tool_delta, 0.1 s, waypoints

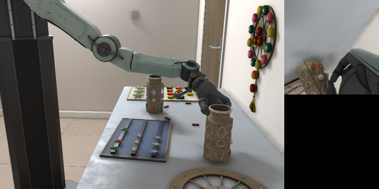R 241 325 805, -18 14 -97, 84 54 -7, 3, tips 22 40 128, 24 70 132, 8 54 76, -13 52 68. Camera 431, 0 29 96, 100 -1 0

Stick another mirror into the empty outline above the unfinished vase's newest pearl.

R501501502500499500497t501507497i501494497m500500500r500499500
